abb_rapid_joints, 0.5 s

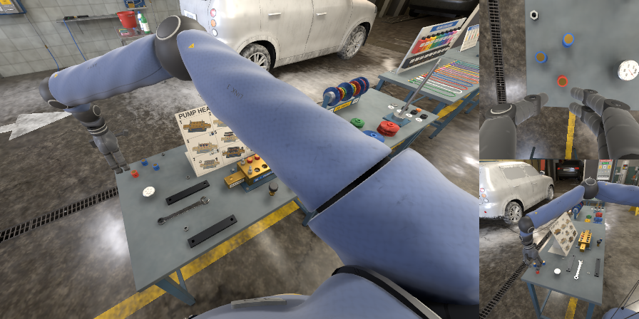R joints 102 -19 -118 59 -68 26 -26, 797 339 91, -1 -1 -100, -96 -28 1, 38, tips 0 -31 177, 15 29 178, -15 30 178. Torso joints 719. Base. Head -15 46. Camera 136 -19 695, 67 -18 -72, -26 -97 0
MoveAbsJ [101.7,-18.6,-117.6,59.1,-68.3,25.5,-26.3], vmax, fine, tool0;
g_MoveTo 37.8;
Set_thumb [0.0,-30.9,176.8];
Set_index [15.2,29.3,178.0];
Set_middle [-15.2,29.6,178.2];
Set_torso [719.0];
Set_base [0.0,0.0,0.0];
Set_head [-14.9,46.1];

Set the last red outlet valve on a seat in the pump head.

MoveAbsJ [101.3,-18.5,-117.7,59.2,-67.7,24.6,-26.1], vmax, fine, tool0;
g_MoveTo 37.4;
Set_thumb [0.0,-30.2,176.7];
Set_index [15.2,29.4,178.0];
Set_middle [-15.2,28.9,178.1];
